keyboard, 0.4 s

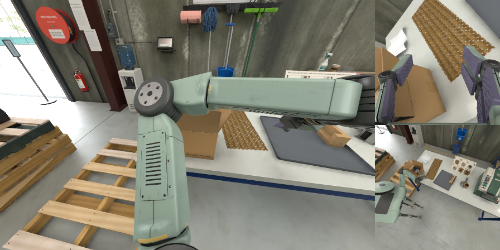R 291 212 368, 7 54 84, 64 62 -46, 72. Base. Head -12 35. Camera 457, 0 57 82, 100 0 0

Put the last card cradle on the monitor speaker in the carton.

> d53 f60 s20 i8 q12 l24
